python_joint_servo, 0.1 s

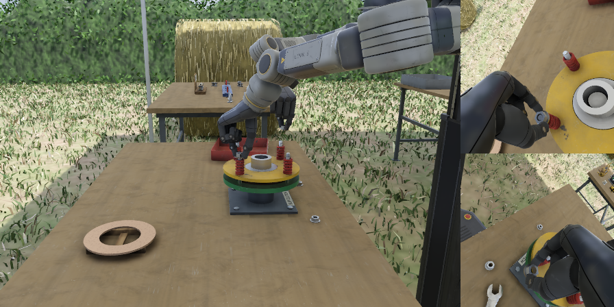R joints 57 79 -93 104 112 -73 -67, 365 -131 183, 0 0 -100, -33 94 0, 4, tips 15 33 124, 17 60 126, 6 45 64, -10 43 56, -22 41 51. L joints 39 86 -103 99 67 -44 27, 503 61 156, 0 0 -100, -74 67 0, 5, tips 14 -32 124, 15 -61 125, 7 -44 68, -10 -41 61, -21 -40 55. Torso joints 642. Base. Camera 551 992 424, -2 -96 -28, -100 3 -1
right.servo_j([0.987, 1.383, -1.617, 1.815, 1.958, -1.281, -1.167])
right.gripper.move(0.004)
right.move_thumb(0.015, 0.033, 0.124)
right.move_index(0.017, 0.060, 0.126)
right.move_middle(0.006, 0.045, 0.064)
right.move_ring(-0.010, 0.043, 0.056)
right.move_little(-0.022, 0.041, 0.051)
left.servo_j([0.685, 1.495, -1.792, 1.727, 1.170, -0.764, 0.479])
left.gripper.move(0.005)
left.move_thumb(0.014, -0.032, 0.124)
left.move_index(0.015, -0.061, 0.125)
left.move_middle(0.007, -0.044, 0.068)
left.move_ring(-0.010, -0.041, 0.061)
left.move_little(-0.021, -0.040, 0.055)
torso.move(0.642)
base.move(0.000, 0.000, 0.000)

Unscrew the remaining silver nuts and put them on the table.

right.servo_j([1.130, 1.391, -1.652, 1.933, 1.878, -1.141, -0.944])
right.gripper.move(0.000)
right.move_thumb(0.017, 0.051, 0.118)
right.move_index(0.019, 0.042, 0.119)
left.servo_j([0.625, 1.460, -1.773, 1.795, 0.872, -0.986, 1.004])
left.gripper.move(0.000)
left.move_thumb(0.018, -0.042, 0.121)
left.move_index(0.017, -0.051, 0.122)
left.move_middle(0.007, -0.044, 0.066)
left.move_ring(-0.010, -0.041, 0.060)
torso.move(0.640)
